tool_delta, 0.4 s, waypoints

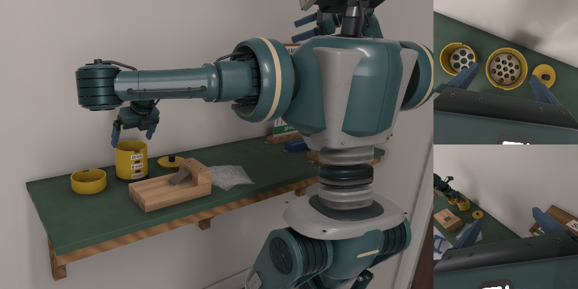R 269 56 1273, -84 40 36, 21 -37 91, 110. L -243 392 1079, -30 89 35, 74 -1 67, 110. Base. Camera 524, 2 35 94, 100 -5 0

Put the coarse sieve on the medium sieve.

R500500500 L518471499514498473500
